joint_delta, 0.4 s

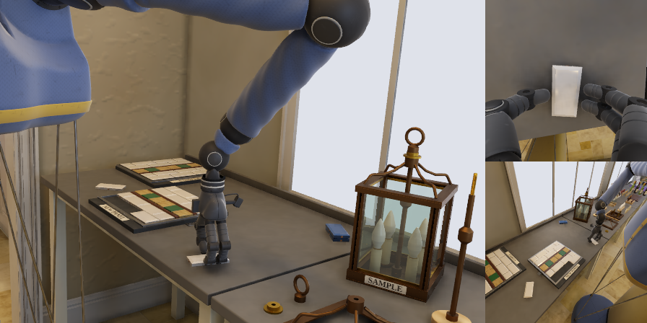R joints 69 81 -123 132 -47 -35 -107, 300 -450 15, -1 1 -100, -58 -82 0, 54, tips 0 -39 163, 15 38 164, -15 38 165. Torso joints 857. Base. Camera -726 -1179 553, 83 52 -22, 54 -84 6

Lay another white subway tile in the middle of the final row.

R496497499497506498497499t500500499i500500500m500500499 B500500500
